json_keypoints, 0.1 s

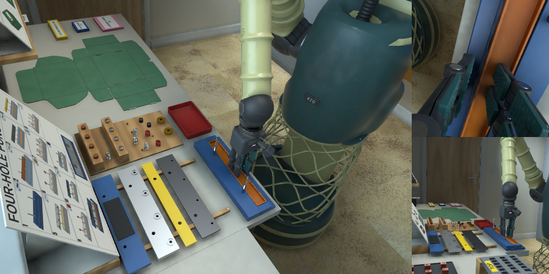R 569 -3 34, 0 0 -100, 97 -26 0, 26. Base. Camera 1132 301 756, -55 -45 -70, -70 71 11
{"arm": {"points": [569.4, -2.9, 154.2, 547.0, 3.1, 34.2, 591.5, -8.7, 34.2]}, "base": [0.0, 0.0, 0.000]}

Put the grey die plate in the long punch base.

{"arm": {"points": [569.4, -3.2, 160.0, 547.1, 2.9, 40.0, 591.6, -8.8, 40.0]}, "base": [-0.1, 0.0, 0.000]}
